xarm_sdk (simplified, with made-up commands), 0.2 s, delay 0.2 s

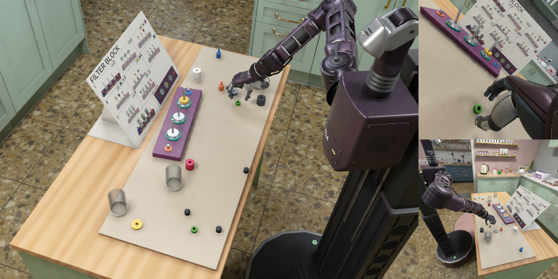R 257 -461 51, 0 0 -100, 93 -38 0, 40, tips 13 13 104, 20 66 105, 5 66 105, -8 34 56, -18 33 50. Base. Camera 562 749 1168, -11 -67 -74, -99 13 4
arm.set_servo_cartesian([256.7, -461.1, 51.1, 180.0, 0.0, 67.7])
arm.set_gripper_position(423)
arm.move_thumb(12.6, 13.1, 104.4)
arm.move_index(20.2, 65.8, 105.2)
arm.move_middle(5.1, 65.8, 105.4)
arm.move_ring(-8.0, 34.1, 55.7)
arm.move_little(-17.9, 32.8, 49.8)
base.move(0.0, 0.0, 0.0)

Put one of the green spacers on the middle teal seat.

arm.set_servo_cartesian([257.9, -462.6, 51.2, 180.0, 0.1, 67.7])
arm.set_gripper_position(425)
arm.move_thumb(12.6, 13.2, 104.4)
arm.move_index(20.2, 66.1, 105.2)
arm.move_middle(5.1, 65.8, 105.3)
arm.move_ring(-8.0, 34.2, 54.9)
arm.move_little(-18.0, 32.9, 49.6)
base.move(0.1, -0.1, 0.0)
